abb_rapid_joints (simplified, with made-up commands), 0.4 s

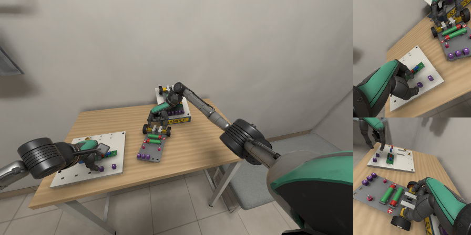R joints 60 25 -36 55 82 -83 -41, 582 -152 901, -28 18 -94, 52 85 0, 37, tips 16 11 124, 16 83 125, 6 43 75, -10 40 66, -21 39 59. L joints 64 53 -73 124 38 -74 62, 460 113 918, 1 0 -100, -99 17 -1, 14, tips 15 -26 124, 15 -67 125, 7 -43 74, -10 -40 66, -22 -39 60. Torso joints 280. Base. Head -24 34. Camera 117 -36 1346, 70 -34 -63, -41 -91 4
T_ROB_R: MoveAbsJ [59.6,24.9,-36.3,54.7,82.4,-82.8,-40.8], v10, fine, tool0;
T_ROB_R: g_MoveTo 37.0;
T_ROB_R: Set_thumb [15.9,11.1,123.6];
T_ROB_R: Set_index [15.6,83.0,125.1];
T_ROB_R: Set_middle [6.3,43.3,74.7];
T_ROB_R: Set_ring [-9.9,40.0,66.4];
T_ROB_R: Set_little [-20.9,39.3,59.2];
T_ROB_L: MoveAbsJ [63.7,53.1,-73.0,123.9,37.9,-73.6,61.5], v10, fine, tool0;
T_ROB_L: g_MoveTo 14.2;
T_ROB_L: Set_thumb [15.0,-26.2,124.4];
T_ROB_L: Set_index [15.3,-67.5,125.5];
T_ROB_L: Set_middle [6.6,-43.3,73.9];
T_ROB_L: Set_ring [-9.9,-40.1,66.0];
T_ROB_L: Set_little [-21.5,-38.9,59.5];
Set_torso [280.1];
Set_base [0.0,0.0,0.0];
Set_head [-24.0,34.5];

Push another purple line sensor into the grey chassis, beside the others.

T_ROB_R: MoveAbsJ [58.9,24.6,-36.1,53.7,82.7,-82.0,-42.3], v20, fine, tool0;
T_ROB_R: g_MoveTo 32.9;
T_ROB_R: Set_thumb [11.0,15.1,124.6];
T_ROB_R: Set_index [15.2,82.9,125.6];
T_ROB_R: Set_middle [6.3,43.3,74.8];
T_ROB_R: Set_ring [-10.1,41.0,66.0];
T_ROB_R: Set_little [-20.6,39.3,59.0];
T_ROB_L: MoveAbsJ [62.7,52.7,-73.6,123.0,36.5,-72.7,61.7], v30, fine, tool0;
T_ROB_L: g_MoveTo 14.3;
T_ROB_L: Set_thumb [15.2,-26.4,124.6];
T_ROB_L: Set_index [15.3,-67.6,125.4];
T_ROB_L: Set_middle [6.6,-43.3,74.0];
T_ROB_L: Set_ring [-10.0,-40.7,65.5];
T_ROB_L: Set_little [-21.0,-38.9,59.0];
Set_base [-0.1,0.2,0.0];
Set_head [-23.9,34.5];
